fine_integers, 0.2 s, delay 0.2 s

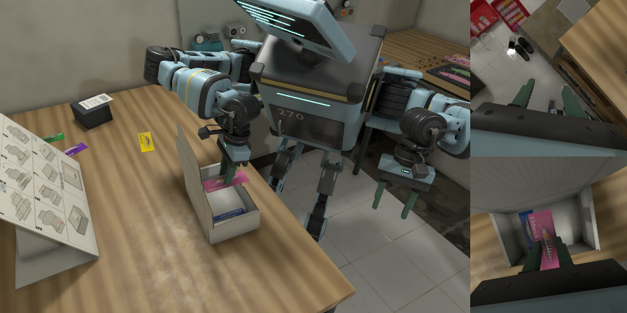R 480 -106 937, 18 -15 -97, -64 -77 0, 27. L 420 314 963, 34 0 -94, -1 -100 0, 54. Base. Camera 1051 233 1550, -68 -37 -63, -47 88 -1
48034,-10552,93651,28597,-10347,3369,2712,42025,31363,96294,-30935,175,-5393,5429,0,0,0

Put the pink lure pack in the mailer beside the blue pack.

49666,-11691,91385,28655,-10210,3365,2397,42061,31416,96248,-30945,172,-5386,5429,8,30,0
